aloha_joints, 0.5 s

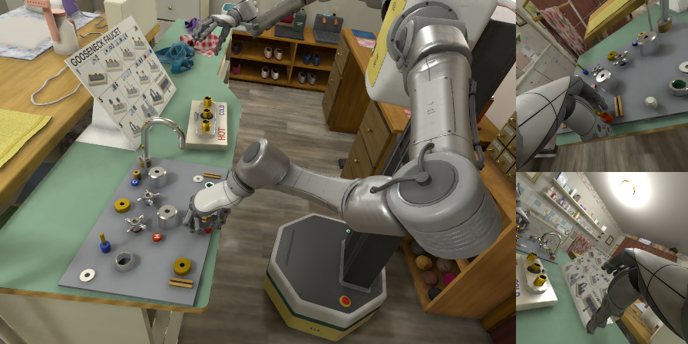R joints 59 66 -87 87 20 31 53, 698 -209 1031, 27 55 -79, 35 71 62, 104, tips 9 -10 133, 25 112 135, 6 113 135, -11 113 131. L joints -5 82 -43 127 8 -59 101, 431 478 873, 0 0 -100, -87 -48 0, 31, tips 15 -27 134, 25 -74 136, 7 -74 135, -11 -43 71. Torso joints 811. Base. Camera 266 935 1479, 11 -75 -66, -96 -25 12
[-0.082, 1.435, -0.750, 2.208, 0.133, -1.031, 1.760, 0.30, 0.015, -0.027, 0.134, 0.025, -0.074, 0.136, 0.007, -0.074, 0.135, -0.011, -0.043, 0.071, 1.026, 1.149, -1.512, 1.516, 0.355, 0.544, 0.920, 1.00, 0.009, -0.010, 0.133, 0.025, 0.112, 0.135, 0.006, 0.113, 0.135, -0.011, 0.113, 0.131, 0.811, 0.000, 0.000, 0.000]

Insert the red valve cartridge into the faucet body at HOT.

[-0.078, 1.432, -0.752, 2.211, 0.134, -1.037, 1.759, 0.20, 0.016, -0.034, 0.134, 0.025, -0.068, 0.136, 0.007, -0.069, 0.135, -0.011, -0.043, 0.071, 1.026, 1.149, -1.512, 1.516, 0.355, 0.544, 0.920, 1.00, 0.009, -0.010, 0.133, 0.025, 0.112, 0.135, 0.007, 0.113, 0.135, -0.011, 0.113, 0.131, 0.811, 0.000, 0.000, 0.000]
